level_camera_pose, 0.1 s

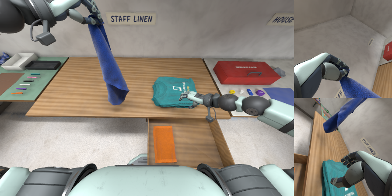R 219 485 302, -19 97 18, -70 -26 66, 52, tips 12 7 104, 18 72 105, 3 72 105, -11 73 102. L -158 122 386, 49 70 51, -50 71 -49, 0, tips 11 -40 102, 19 -47 106, 3 -50 106, -11 -41 102. Base. Head 0 55. Camera 1517, 0 82 57, 100 0 0
R555621326481597518430474566052t500500500i500500500m500500500r500500500 L460531346549570551450571451000t500500500i500500500m500500500r500500500 B500500500 E500500

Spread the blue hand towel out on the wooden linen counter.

R554621326481597518430474566052t501500500 L460531347t505480489i498517493m501511495r500499500 B499551499 E500499
